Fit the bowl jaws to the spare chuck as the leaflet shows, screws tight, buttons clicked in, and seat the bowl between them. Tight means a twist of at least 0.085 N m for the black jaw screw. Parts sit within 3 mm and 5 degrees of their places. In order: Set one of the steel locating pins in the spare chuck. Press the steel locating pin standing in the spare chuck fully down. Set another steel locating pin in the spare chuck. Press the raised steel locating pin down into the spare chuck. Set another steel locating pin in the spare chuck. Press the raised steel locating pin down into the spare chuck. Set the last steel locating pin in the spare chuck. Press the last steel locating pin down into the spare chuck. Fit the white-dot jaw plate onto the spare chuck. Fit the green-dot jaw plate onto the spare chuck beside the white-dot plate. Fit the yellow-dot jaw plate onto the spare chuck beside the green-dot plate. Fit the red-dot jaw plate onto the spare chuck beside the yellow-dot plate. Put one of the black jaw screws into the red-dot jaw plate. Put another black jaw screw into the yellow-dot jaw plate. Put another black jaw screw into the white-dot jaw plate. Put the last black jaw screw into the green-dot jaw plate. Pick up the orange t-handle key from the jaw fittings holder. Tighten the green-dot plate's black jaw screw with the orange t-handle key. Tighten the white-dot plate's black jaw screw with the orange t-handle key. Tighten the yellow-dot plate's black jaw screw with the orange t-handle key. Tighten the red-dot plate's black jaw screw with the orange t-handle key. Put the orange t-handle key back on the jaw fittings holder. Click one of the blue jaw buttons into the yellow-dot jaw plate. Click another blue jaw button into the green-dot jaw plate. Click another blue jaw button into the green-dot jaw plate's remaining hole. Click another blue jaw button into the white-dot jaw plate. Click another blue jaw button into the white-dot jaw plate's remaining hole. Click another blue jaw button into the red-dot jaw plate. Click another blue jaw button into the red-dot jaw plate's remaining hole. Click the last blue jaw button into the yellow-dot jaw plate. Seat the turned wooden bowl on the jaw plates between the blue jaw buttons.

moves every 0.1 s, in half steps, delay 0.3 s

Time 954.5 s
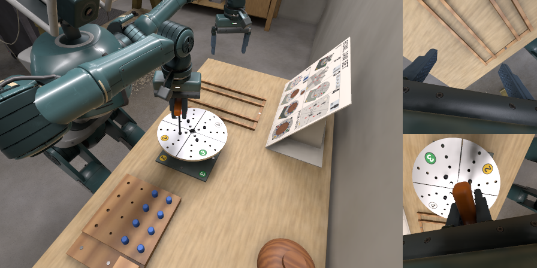C548 R490610364501600501401501511017e441558305 L531608449500600500401500485106e490572509

R498502500500616502500
R498500500498614502500
R498500502498614502500e480466531
R498500502500614502500
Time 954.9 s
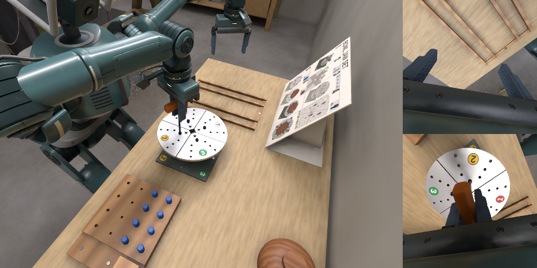C548 R489610364501600502441499581017e437551309 L531608449500600500401500485106e490572509

R498500502500614500500
R498500502500614502500e478464539
R498500502500614502500
R498500502500614502500e490484522
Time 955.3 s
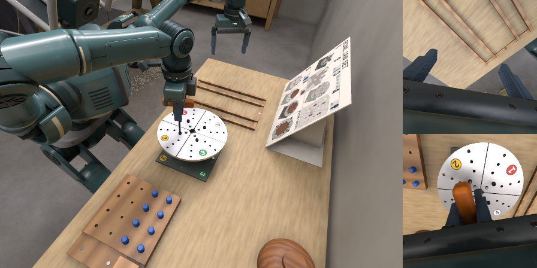C548 R489610365501600501519499598017e432544314 L531608449500600500401500485106e490572509

R498500502500614502500e501498506
R500500502502614502500e503502497
R500498502502606502500e507506492
R498492502500558502500
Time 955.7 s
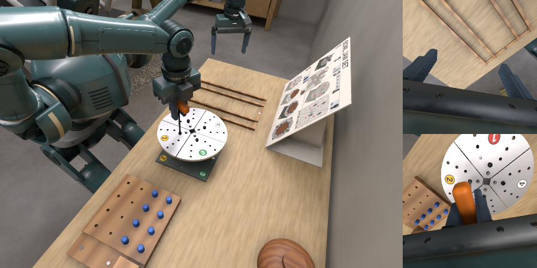C548 R489610365502600501585498553017e429538321 L531608449500600500401500485106e490572509

R498484500500500502500
R498486500500444502500
R500494498500408500500
R502500498500392500500
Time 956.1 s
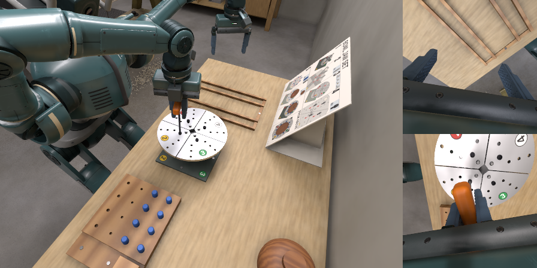C548 R490610365502600500599499490017e429539321 L531608449500600500401500485106e490572509

R500500498500388500500
R500500498500388498500
R500502498500388498500
R500502500500388500500
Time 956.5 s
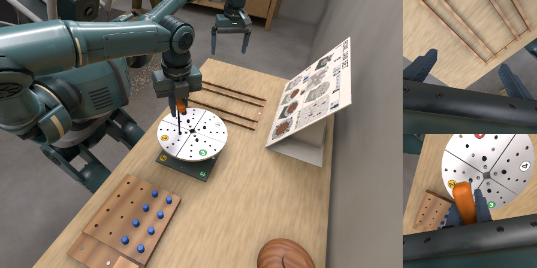C548 R489608365501600501590499543017e432543315 L531608449500600500401500485106e490572509

R500500500500388500500e519530482
R502500500500388500500
R500500498500388500500
R502502498500388500500e512522489
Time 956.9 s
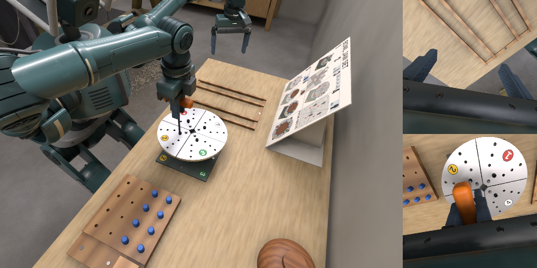C548 R489608365501600501531499595017e437551309 L531608449500600500401500485106e490572509

R502502498500388498500
R500500500500388498500
R500500500500386500500
R502500500498386500500e517526494
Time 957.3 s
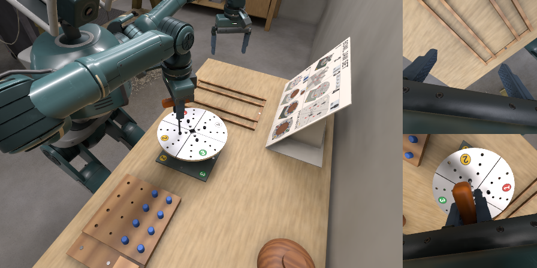C548 R489608364501600501445500583017e441558305 L531608449500600500401500485106e490572509

R502500500498388500500
R502500502500388500500
R500502502500388500500
R500502500500388500500e514524497
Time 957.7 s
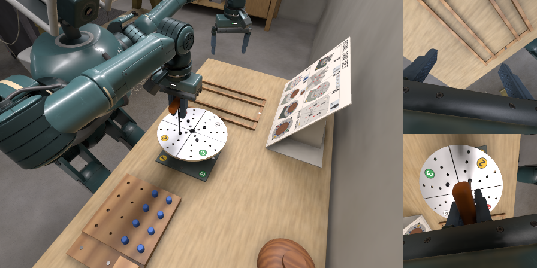C548 R489608364501600501404501527017e444563304 L531608449500600500401500485106e490572509

R500500502498388500500
R502500502498388500500e512518499
R500500502500386500500e504504501
R500500500500386500500
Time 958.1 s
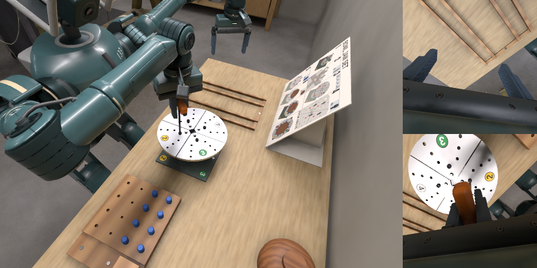C548 R490609364501600501414501450017e447569303 L531608449500600500401500485106e490572509

R498500500500388500500e498498500
R500502502500388500500e500500500
R500502502500396500500
R500508502500432500500
